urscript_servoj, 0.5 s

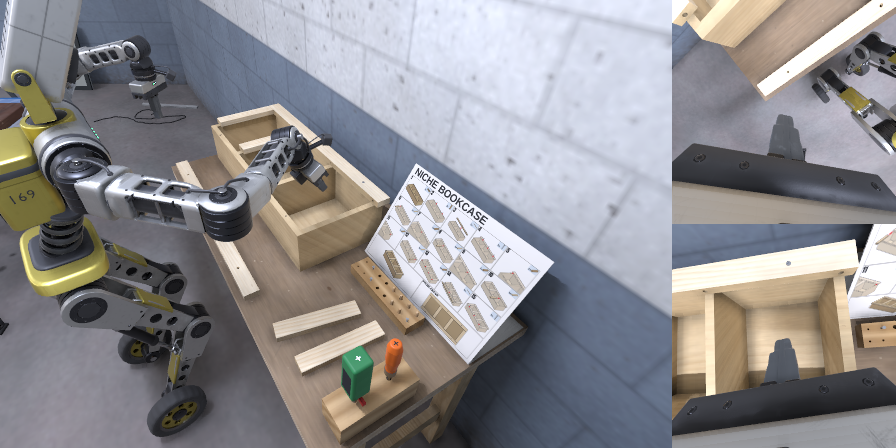R joints 88 57 -89 96 69 -67 43, 567 -297 185, 50 0 -87, 0 -100 0, 0. L joints 95 75 -77 126 102 -104 -3, 330 296 252, 0 0 -100, -82 -57 0, 0. Torso joints 362. Base. Camera 51 -995 810, 47 58 -66, 78 -63 1
servoj([1.5385, 1.0026, -1.5563, 1.6826, 1.2045, -1.1646, 0.7538]) # right
rq_move(255) # right
servoj([1.6580, 1.3128, -1.3400, 2.2027, 1.7742, -1.8108, -0.0475]) # left
rq_move(255) # left
set_torso([0.362])
set_base([0.000, 0.000, 0.0000])

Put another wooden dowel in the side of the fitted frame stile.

servoj([1.5387, 1.0015, -1.5564, 1.6827, 1.2043, -1.1658, 0.7543]) # right
servoj([1.6580, 1.3148, -1.3398, 2.2038, 1.7738, -1.8101, -0.0483]) # left
set_base([0.000, 0.000, -0.2691])
